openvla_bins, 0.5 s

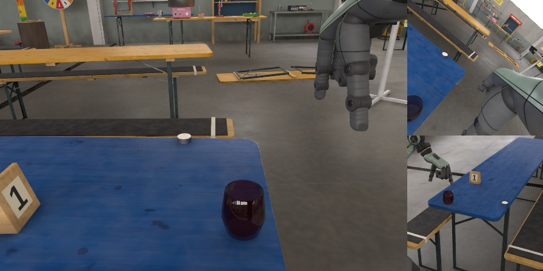R 192 -49 444, 2 91 41, -1 -41 91, 81, tips 20 -13 147, 20 121 150, 8 53 95, -13 48 82. Camera 1116, -2 -91 -41

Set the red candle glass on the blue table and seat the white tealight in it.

128 140 133 128 128 128 179 128 128 128 128 128 128 128 128 124 128 128 128
